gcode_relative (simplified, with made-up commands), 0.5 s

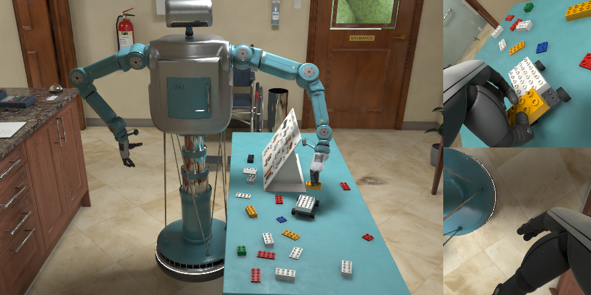R -3 -303 767, -73 41 -55, 45 -33 -83, 96, tips 15 -12 123, 21 106 124, 4 106 125. L 365 555 810, 0 1 -100, -96 28 0, 7, tips 18 -30 107, 18 -62 108, 6 -43 65. Base. Camera 2030 244 1707, -91 -5 -40, -5 100 0

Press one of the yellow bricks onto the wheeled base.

T2 G91 G1 X15.3 Y-17.6 Z-14.0 A-0.3 B-0.1 C-2.6 S0.0
T2 M100 (thumb) -0.2 -1.1 -0.9
T2 M100 (index) 0.5 1.0 -1.0
T2 M100 (middle) 0.0 -1.1 -1.3
